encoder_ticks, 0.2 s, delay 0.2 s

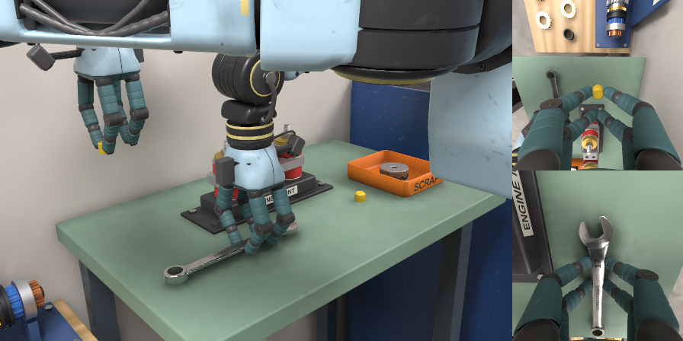R joints 89 -4 -108 84 -89 72 86, 382 102 15, 0 0 -100, -100 -3 0, 13, tips 19 -14 131, 19 15 130, -19 14 130, -19 -14 131. L joints 94 47 -89 92 -87 93 46, 513 220 155, 0 0 -100, 100 0 0, 12, tips 19 14 131, 19 -14 132, -19 -6 130, -19 6 130. Torso joints 701. Base. Camera -119 495 346, 73 -59 -35, -64 -77 -4
3066,2000,820,3005,1036,2865,3031,13,19,-14,131,19,15,130,-19,14,130,-19,-14,131,3122,2580,1031,3100,1058,3111,2570,12,19,14,131,19,-14,132,-19,-6,130,-19,6,130,701,0,0,2048

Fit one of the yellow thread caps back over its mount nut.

3062,1999,818,3000,1034,2862,3028,14,19,-16,131,19,18,131,-19,16,130,-19,-16,131,3122,2578,1031,3098,1058,3111,2569,0,19,9,129,19,-3,128,-19,1,127,-19,-1,127,701,0,0,2048
